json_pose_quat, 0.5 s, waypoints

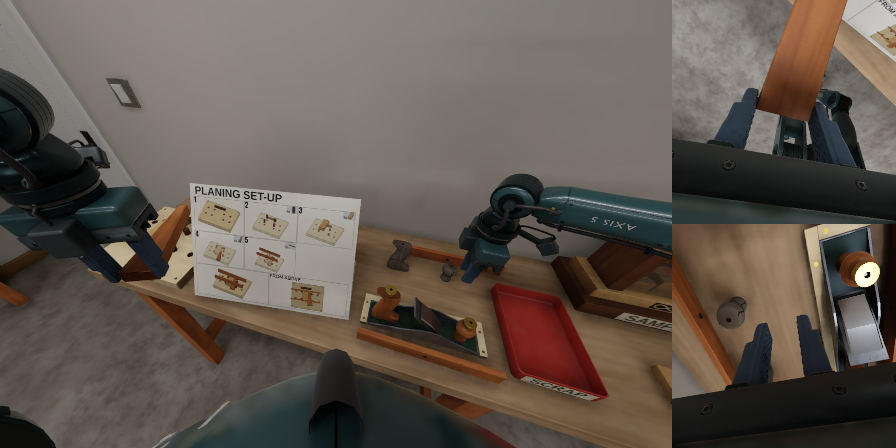R 428 -300 131, 0 1 -100, -95 32 0, 25. L 310 282 293, 0 0 -100, 16 -99 0, 48. Base. Head 0 41. Camera 114 0 551, 75 0 -66, 0 -100 0
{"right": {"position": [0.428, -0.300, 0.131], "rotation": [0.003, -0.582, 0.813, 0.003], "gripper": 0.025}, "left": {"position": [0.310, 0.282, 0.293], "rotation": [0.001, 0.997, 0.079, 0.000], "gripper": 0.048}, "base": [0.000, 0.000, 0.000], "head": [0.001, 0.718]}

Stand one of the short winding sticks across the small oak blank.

{"right": {"position": [0.555, -0.337, 0.096], "rotation": [0.005, -0.583, 0.813, 0.001]}, "left": {"gripper": 0.039}}
